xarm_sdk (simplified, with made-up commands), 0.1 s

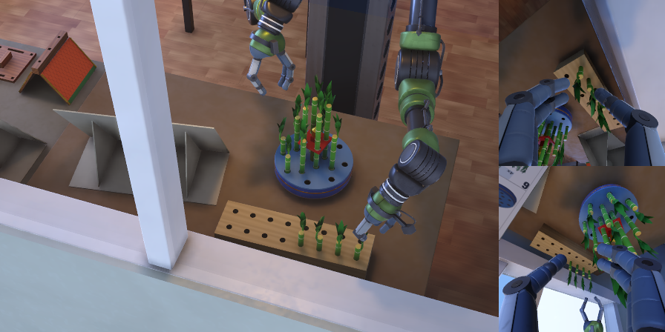R 431 -42 310, 24 24 -94, -78 63 -4, 41, tips 0 -29 146, 12 28 147, -12 28 147. L 702 310 225, -9 -14 -99, 86 -51 0, 34, tips 0 26 145, 12 -24 146, -12 -25 147. Base. Camera 1700 463 1602, -59 -27 -76, -39 92 -2
right.set_servo_cartesian([431.4, -42.1, 310.2, -177.4, 19.6, -127.9])
right.set_gripper_position(274)
right.move_thumb(0.0, -29.5, 145.6)
right.move_index(11.5, 28.5, 146.5)
right.move_middle(-11.5, 28.0, 146.9)
left.set_servo_cartesian([702.3, 310.1, 224.6, 180.0, 9.6, 59.2])
left.set_gripper_position(227)
left.move_thumb(0.0, 26.0, 145.5)
left.move_index(11.5, -24.5, 146.2)
left.move_middle(-11.5, -25.1, 146.5)
base.move(0.0, 0.0, 0.0)

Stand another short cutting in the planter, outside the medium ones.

right.set_servo_cartesian([506.7, -51.2, 337.1, -175.7, 27.3, -134.3])
right.set_gripper_position(278)
right.move_thumb(0.0, -30.0, 145.5)
right.move_index(11.5, 29.0, 146.5)
right.move_middle(-11.5, 28.1, 146.9)
left.set_servo_cartesian([702.4, 310.0, 224.5, 180.0, 9.6, 59.2])
left.set_gripper_position(226)
left.move_thumb(0.0, 26.1, 145.4)
left.move_index(11.5, -24.6, 146.1)
left.move_middle(-11.5, -25.2, 146.5)
base.move(0.1, 0.0, 0.0)
